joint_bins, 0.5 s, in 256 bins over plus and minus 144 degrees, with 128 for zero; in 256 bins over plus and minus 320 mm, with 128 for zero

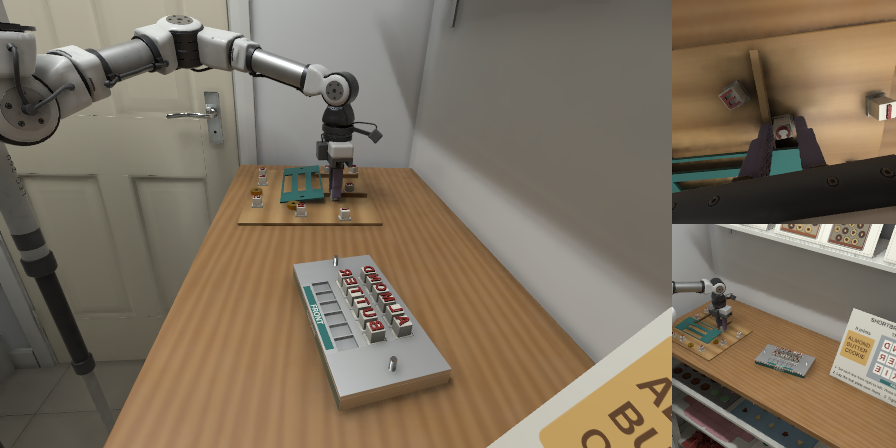R joints -54 107 102 92 74 77 -32, 783 86 32, 0 0 -100, -5 -100 0, 26. Torso joints 629. Base. Camera 571 -640 329, 26 85 -45, 96 -26 5

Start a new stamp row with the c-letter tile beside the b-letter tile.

128 129 127 128 127 129 128 0 128 128 128 128
